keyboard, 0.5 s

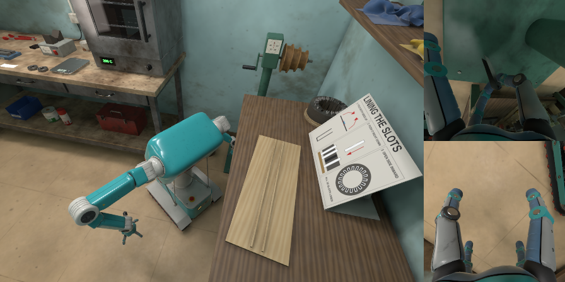R -467 1330 508, -16 97 19, 93 22 -31, 126, tips 0 -73 123, 72 0 123, 0 72 123, -72 0 123. L 279 1493 1251, 24 95 -18, 59 0 81, 9, tips 0 14 123, 98 0 107, 0 -8 123, -97 0 107. Base. Camera 1605, 2 71 71, 100 -3 0

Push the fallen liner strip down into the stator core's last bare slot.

L> a25 r15 s9 i4 j6 x1 middle 0 -2 1
